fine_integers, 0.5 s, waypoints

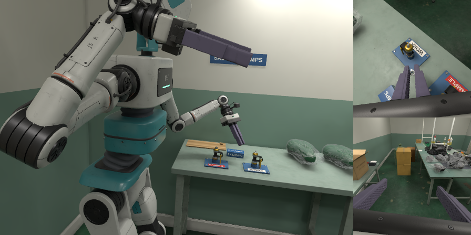R 398 -379 1303, 96 -1 -29, -4 -99 -11, 128. L 471 467 861, 49 -32 -81, -54 -84 0, 12. Base. Camera 376 -888 1285, -20 95 -22, 98 21 5
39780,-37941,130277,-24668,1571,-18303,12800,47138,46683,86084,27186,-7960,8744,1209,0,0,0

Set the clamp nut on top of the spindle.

39793,-37944,130268,-24671,1571,-18298,12800,54738,42157,86886,24757,-12022,8069,44,-8,-1,-3
